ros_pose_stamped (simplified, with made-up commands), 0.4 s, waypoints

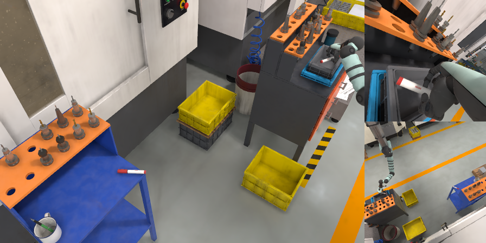R 502 -330 129, 5 -10 -99, 81 -57 10, 4, tips 16 32 108, 22 57 109, 5 45 63, -12 43 56, -28 40 51. Base. Camera 7 1351 1241, 50 -46 -74, -69 -73 -1
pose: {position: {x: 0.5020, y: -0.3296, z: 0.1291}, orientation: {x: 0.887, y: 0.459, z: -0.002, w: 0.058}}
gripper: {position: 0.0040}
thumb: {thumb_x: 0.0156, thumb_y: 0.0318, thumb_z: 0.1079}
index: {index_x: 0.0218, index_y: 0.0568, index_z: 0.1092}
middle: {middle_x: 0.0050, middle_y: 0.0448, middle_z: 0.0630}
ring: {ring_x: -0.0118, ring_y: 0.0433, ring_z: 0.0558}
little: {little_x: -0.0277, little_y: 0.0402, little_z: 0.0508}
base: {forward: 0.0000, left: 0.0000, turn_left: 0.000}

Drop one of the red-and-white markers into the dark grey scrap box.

pose: {position: {x: 0.5187, y: -0.3673, z: 0.1351}, orientation: {x: 0.895, y: 0.440, z: -0.051, w: 0.055}}
gripper: {position: 0.0000}
thumb: {thumb_x: 0.0174, thumb_y: 0.0411, thumb_z: 0.1045}
index: {index_x: 0.0208, index_y: 0.0469, index_z: 0.1025}
middle: {middle_x: 0.0050, middle_y: 0.0448, middle_z: 0.0629}
ring: {ring_x: -0.0117, ring_y: 0.0434, ring_z: 0.0558}
little: {little_x: -0.0273, little_y: 0.0394, little_z: 0.0508}
base: {forward: 0.0001, left: 0.0001, turn_left: 0.000}
